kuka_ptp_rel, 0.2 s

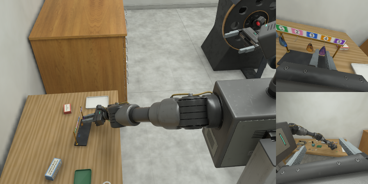R joints 63 28 -27 104 -66 33 -115, 481 -45 573, -24 97 -7, 96 24 12, 110. L joints 43 45 -79 48 -14 -75 -40, 523 710 72, 12 93 -34, 99 -12 0, 21. Torso joints 877. Camera -502 503 1184, 74 -8 -67, -10 -100 1

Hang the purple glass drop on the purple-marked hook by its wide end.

R: PTP_REL {A1 0.04, A2 0.00, A3 -0.08, A4 -0.22, A5 -0.03, A6 0.08, A7 -0.16}
L: PTP_REL {A1 -2.27, A2 2.78, A3 10.56, A4 4.91, A5 -7.35, A6 2.48, A7 -0.66}
L: GRIP(15.9)
